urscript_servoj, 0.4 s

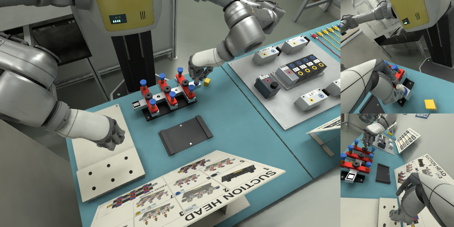R joints 102 63 -93 100 123 -44 -23, 666 -136 153, 0 0 -100, 34 94 0, 27, tips 14 21 134, 16 80 135, 7 47 80, -11 44 72. L joints 44 62 -23 126 116 -87 -40, 467 200 95, -1 -4 -100, 34 94 -4, 3, tips 16 -37 134, 18 -63 135, 7 -49 68, -11 -47 60. Torso joints 629. Base. Camera 911 -21 642, -50 13 -86, 25 97 0
servoj([1.7837, 1.0929, -1.6276, 1.7530, 2.1425, -0.7757, -0.3930]) # right
rq_move(190) # right
set_thumb([0.014, 0.021, 0.134]) # right
set_index([0.016, 0.080, 0.135]) # right
set_middle([0.007, 0.047, 0.080]) # right
set_ring([-0.011, 0.044, 0.072]) # right
servoj([0.7694, 1.0871, -0.3957, 2.2047, 2.0229, -1.5162, -0.7040]) # left
rq_move(248) # left
set_thumb([0.016, -0.037, 0.134]) # left
set_index([0.018, -0.063, 0.135]) # left
set_middle([0.007, -0.049, 0.068]) # left
set_ring([-0.011, -0.047, 0.060]) # left
set_torso([0.629])
set_base([0.000, 0.000, 0.0000])

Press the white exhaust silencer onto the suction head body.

set_thumb([0.013, 0.021, 0.134]) # right
set_middle([0.006, 0.047, 0.080]) # right
servoj([0.7552, 1.0845, -0.4011, 2.2061, 2.0092, -1.5111, -0.7140]) # left
rq_move(255) # left
set_thumb([0.018, -0.052, 0.129]) # left
set_index([0.019, -0.048, 0.130]) # left
set_middle([0.007, -0.049, 0.067]) # left
